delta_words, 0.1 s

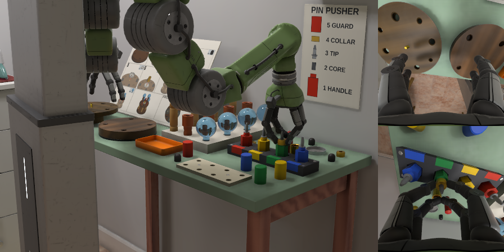R 250 378 1339, 8 99 12, -85 0 53, 17, tips 18 -15 146, 18 17 146, -18 5 143, -18 -6 143. L -282 338 1710, 0 100 0, 77 0 -64, 126, tips 18 74 147, 18 -74 147, -18 -74 147, -18 74 147. Base. Camera 448, 0 25 97, 100 0 0

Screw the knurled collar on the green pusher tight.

R right 1 near 1 cw 7 close 15t500516493i500476489m500487493r500513493 L right 0 B500500500
